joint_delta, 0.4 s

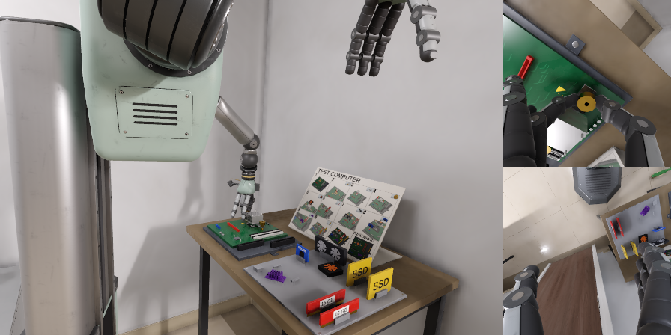R joints 157 32 -116 119 -74 54 82, 385 -142 574, 0 0 -100, 0 100 0, 126, tips 0 -75 145, 23 74 147, 0 74 147, -23 74 147. L joints 67 80 -110 67 -48 11 -45, 348 684 56, 0 0 -100, 61 79 0, 18, tips 0 18 144, 23 -87 141, 0 -17 146, -23 -78 145. Torso joints 903. Base. Camera 91 -561 482, 21 96 -18, 98 -20 5

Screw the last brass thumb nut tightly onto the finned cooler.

R500498500499500500500500 L495494496491508506502485t500490496i500498499m500515494r500500500 B500500500
